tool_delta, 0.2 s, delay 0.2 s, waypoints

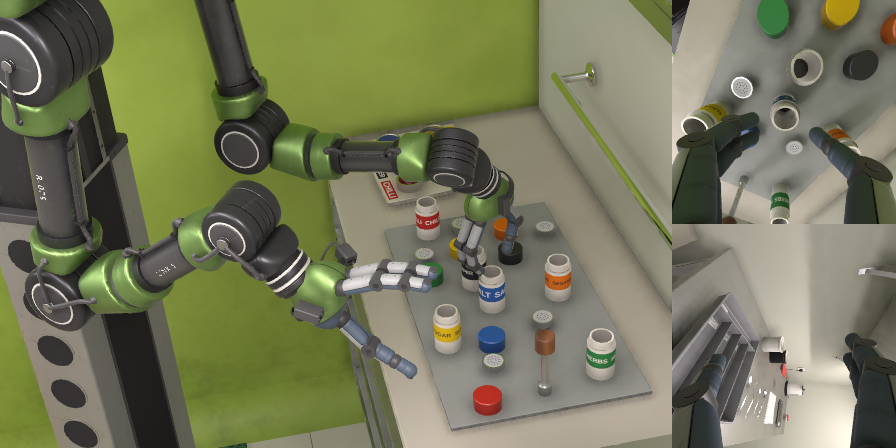R 4 841 1000, 91 20 -36, 19 -98 -8, 126, tips 0 -75 146, 12 74 147, -12 74 147. L 145 1124 1500, 0 100 0, 81 0 59, 54, tips 0 36 145, 12 -35 147, -12 -35 147. Base. Camera 1246, -6 57 82, 99 10 0

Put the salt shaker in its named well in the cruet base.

R500500500501500500500i500500500m500500500 L502502532500500500501t500501500i500500499m500500499 B500500500
